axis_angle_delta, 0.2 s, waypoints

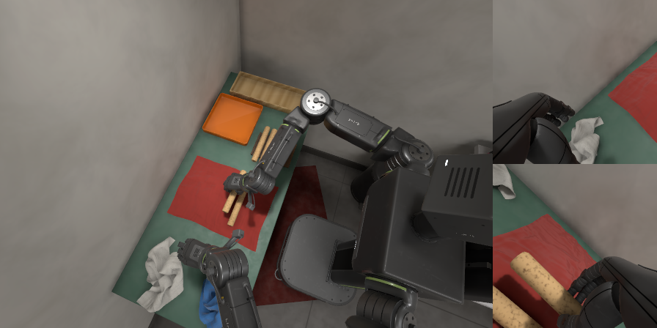R 531 -21 877, -1 0 -100, 100 2 -1, 20, tips 13 22 104, 18 55 105, 3 55 105, -10 54 102, -23 52 92. L 522 217 1051, 1 1 -100, -100 0 -1, 81, tips 13 10 103, 18 -89 104, 3 -90 105, -11 -90 102, -24 -88 86. Base. Camera 383 213 1783, 15 -36 -92, -93 -36 -1

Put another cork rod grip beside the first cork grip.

right position: 1.6 3.3 -2.5; rotation: -0.32 -0.49 -0.81 0.9; gripper: 0.5; thumb: 0.0 1.2 -0.3; index: -0.1 -0.7 -0.2; middle: 0.0 -0.2 0.0; ring: 0.0 -0.3 0.0; little: 0.0 0.0 0.0
left position: 0.0 0.0 0.0; rotation: -0.77 0.58 -0.26 0.2
base: 0.0 0.0 0.0
